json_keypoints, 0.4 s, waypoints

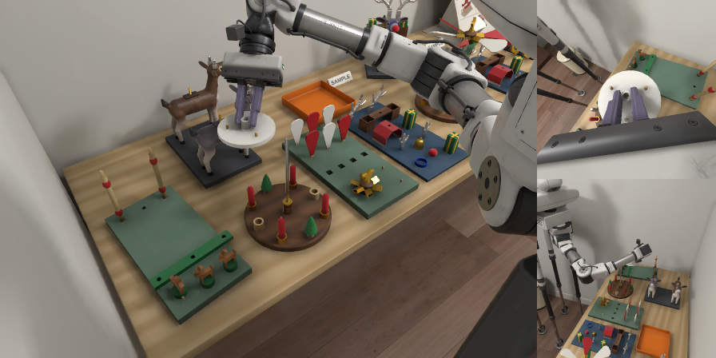R 654 219 261, -60 40 -70, 54 84 1, 16. Base. Camera 43 370 679, 71 -22 -67, -33 -94 -4
{"arm": {"points": [725.9, 171.2, 344.2, 644.2, 203.7, 260.5, 664.0, 234.2, 260.9]}, "base": [0.0, 0.0, 0.000]}

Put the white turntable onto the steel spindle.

{"arm": {"points": [703.6, 132.3, 342.6, 625.4, 171.1, 259.6, 636.2, 188.0, 259.8]}, "base": [0.0, 0.1, 0.000]}
